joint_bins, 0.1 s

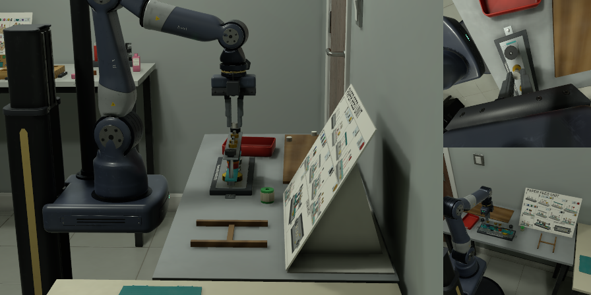R joints 7 4 100 0 76 83, 371 -37 129, 0 0 -100, 100 0 0, 16. Torso joints 340. Base. Camera 464 -1880 570, -7 96 -27, 100 6 -2

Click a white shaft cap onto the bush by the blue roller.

128 128 129 128 127 128 0 128 128 128 128
